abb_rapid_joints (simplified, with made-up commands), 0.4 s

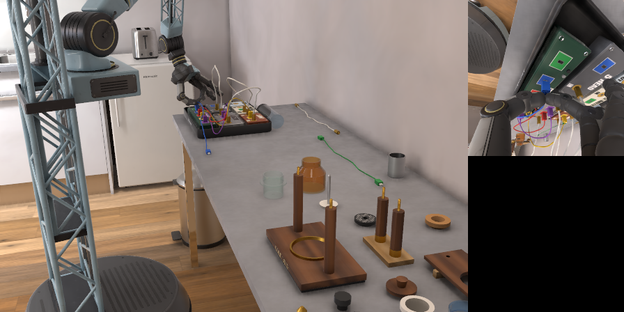R joints -28 50 24 111 -61 52 84, 533 328 85, 21 -40 -89, 96 25 11, 0, tips 0 -12 158, 30 110 168, 0 7 161, -30 110 168. Torso joints 576. Base. Camera -250 -1659 599, 41 85 -33, 90 -44 -3
MoveAbsJ [-27.7,50.1,23.7,111.1,-61.2,51.6,83.8], v10, fine, tool0;
g_MoveTo 0.0;
Set_thumb [0.0,-12.0,157.9];
Set_index [30.3,109.9,167.9];
Set_middle [0.0,7.2,160.6];
Set_ring [-30.3,109.5,168.2];
Set_torso [575.8];
Set_base [0.0,0.0,0.0];

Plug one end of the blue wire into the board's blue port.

MoveAbsJ [-27.2,50.9,23.3,109.6,-57.8,52.6,86.1], v20, fine, tool0;
Set_thumb [0.0,-8.1,156.5];
Set_index [30.3,109.7,168.1];
Set_middle [0.0,0.8,158.2];
Set_ring [-30.3,110.1,168.1];
Set_base [0.1,0.0,0.0];
